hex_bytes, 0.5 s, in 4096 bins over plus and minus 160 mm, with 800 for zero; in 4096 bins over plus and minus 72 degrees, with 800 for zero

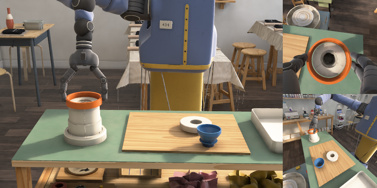R -215 493 1450, 1 92 -40, -100 -1 -5, 128, tips 0 -78 177, 15 72 178, -15 73 178. Camera 664, 0 32 95, 100 -1 0

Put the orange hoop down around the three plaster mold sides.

70B800A4C80080080041E800800800800800800800800800
